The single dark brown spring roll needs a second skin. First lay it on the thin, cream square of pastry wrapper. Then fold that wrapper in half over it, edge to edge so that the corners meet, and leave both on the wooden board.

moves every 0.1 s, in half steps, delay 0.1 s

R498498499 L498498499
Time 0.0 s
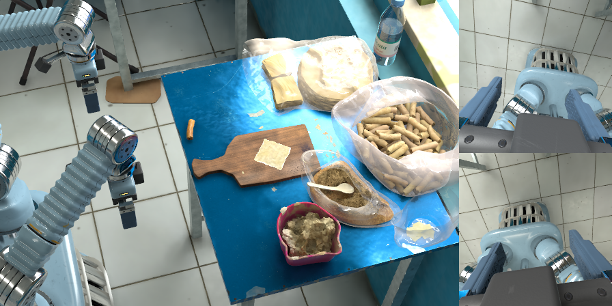C555 R445848460500600500528500404094e399829408 L419848535500600500528500404094e350828547

L504500498497506500500
L514502498494514501494
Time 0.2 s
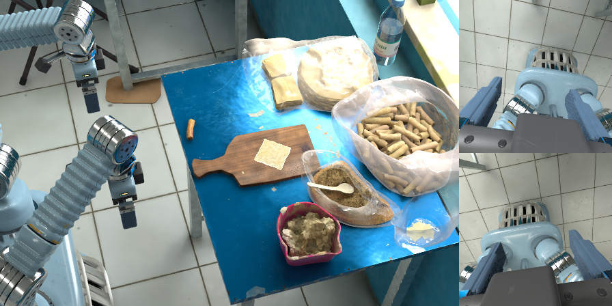C555 R445849460500600500528500404094e399829408 L419849535500600499527499404094e351828547

L524506501490524500500
L532508501487530498497
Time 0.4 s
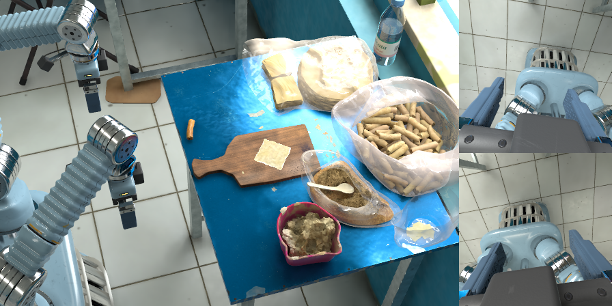C555 R446849460500600500528500404094e399829408 L421849535499600497522497402088e352828547

L536510499485534496500
L538510499485536496497
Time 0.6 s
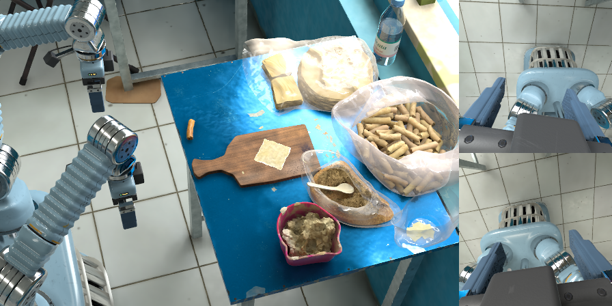C555 R446849460500600500528500404094e399829408 L426851535499600491507491401085e355829548

L538510499485536496500
L537510500486536495496
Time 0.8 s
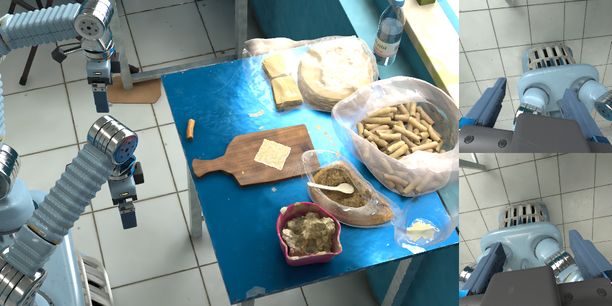C555 R446849460500600500528500404094e399829408 L429852535499599487497487401082e357829548

L536510499486536495500
L536508499485534494497
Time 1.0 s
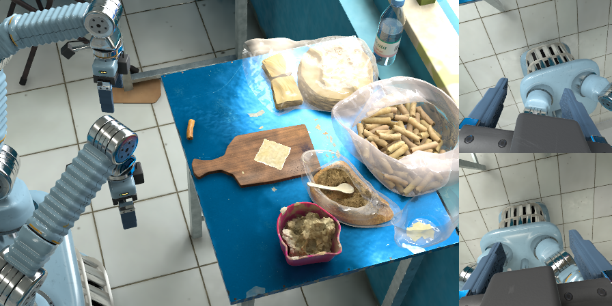C555 R446849460500600500528500404094e399829408 L433853535499598482484482403078e361829548

L538508499486534492500
L537510500484534491497
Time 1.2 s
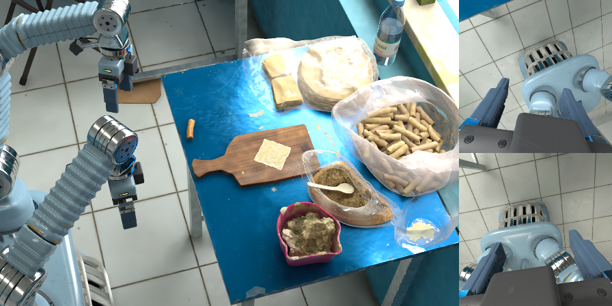C555 R446849460500600500528500404094e399829408 L437854535498597477472477407075e364830549

L536510499484534491500
L536508499484534491496
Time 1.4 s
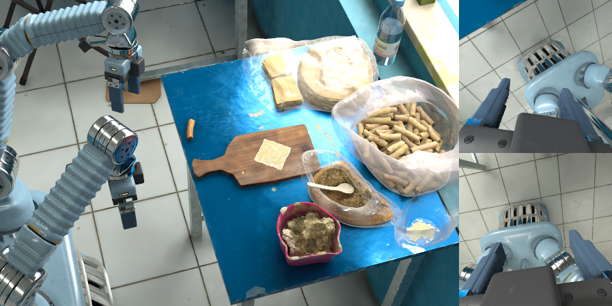C555 R445849460500600500528500404094e399828408 L441855535498596472460473412072e368831549

L537508498486534489500
L538508499485532486497
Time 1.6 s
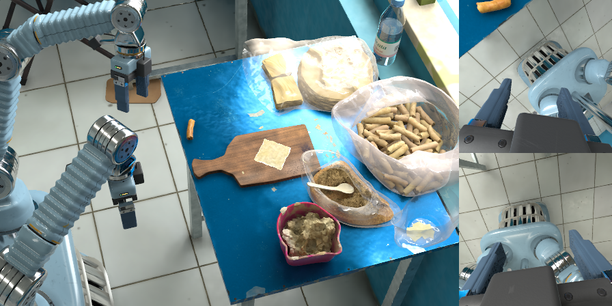C555 R445849460500600500528500404094e399828408 L444856535497594467449470419068e372832550

L537508500485532486500
L536508499485532486497
